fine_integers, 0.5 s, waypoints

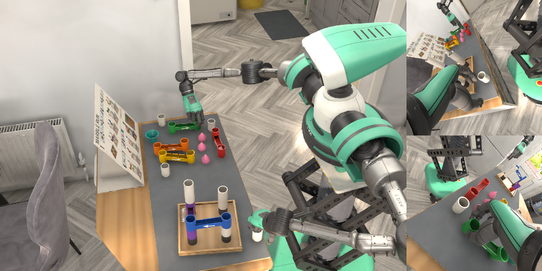R 441 -509 776, 0 0 -100, -26 96 0, 27, tips 15 24 124, 24 65 126, 6 66 125, -10 40 63, -21 39 57. L 344 219 849, 0 0 -100, -17 98 0, 46, tips 15 -16 124, 24 -77 125, 6 -78 125, -10 -41 66, -22 -39 59. Base. Camera 647 967 1942, -12 -76 -64, -98 19 -4
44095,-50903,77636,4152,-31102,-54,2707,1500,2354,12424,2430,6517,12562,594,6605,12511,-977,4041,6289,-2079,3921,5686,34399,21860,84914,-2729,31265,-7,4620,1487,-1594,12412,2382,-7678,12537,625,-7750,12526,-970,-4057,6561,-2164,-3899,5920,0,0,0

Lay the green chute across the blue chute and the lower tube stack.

44288,-47173,81783,4159,-31174,35,1207,1716,4940,11682,2222,5215,12169,578,5485,12044,-965,4077,5766,-2052,3927,5297,34366,21852,84937,-2811,31285,9,4618,1501,-1626,12412,2381,-7690,12537,622,-7700,12520,-972,-4060,6577,-2130,-3905,5877,39,34,-2
